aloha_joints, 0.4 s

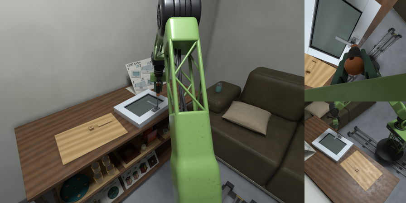R joints 19 37 93 0 50 5, 851 -273 199, 0 0 -100, -40 -91 0, 31. Torso joints 598. Camera 20 157 738, 75 -35 -56, -42 -91 0
[0.332, 0.648, 1.619, -0.001, 0.871, 0.084, 0.30, 0.598]

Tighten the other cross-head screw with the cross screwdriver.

[0.333, 0.649, 1.621, 0.004, 0.868, 0.740, 0.01, 0.597]
